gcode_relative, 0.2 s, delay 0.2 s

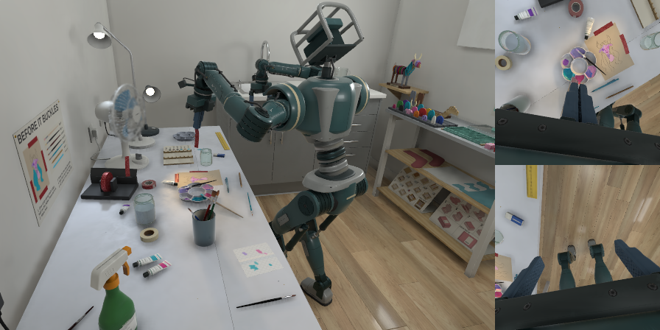R 479 -52 266, 0 0 -100, 0 -100 0, 110. L 211 490 320, 24 8 -97, 34 -94 1, 1. Base. Camera -795 1062 685, 70 -58 -42, -62 -78 3

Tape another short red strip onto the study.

T2 G91 G1 X0.0 Y0.0 Z0.0 A0.0 B0.0 C0.0 S0.0
M100 (base) 3.7 -0.6 1.5
